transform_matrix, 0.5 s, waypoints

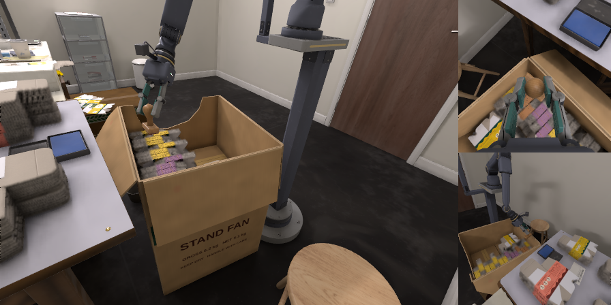R 624 -54 811, 52 41 -75, 63 -77 2, 29. Camera 790 509 1059, -52 -64 -56, -80 59 7
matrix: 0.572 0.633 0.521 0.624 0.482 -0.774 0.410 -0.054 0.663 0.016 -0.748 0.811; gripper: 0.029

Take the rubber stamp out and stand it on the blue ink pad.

matrix: 0.609 0.598 0.520 0.761 0.493 -0.800 0.342 -0.064 0.621 0.048 -0.782 0.856; gripper: 0.000
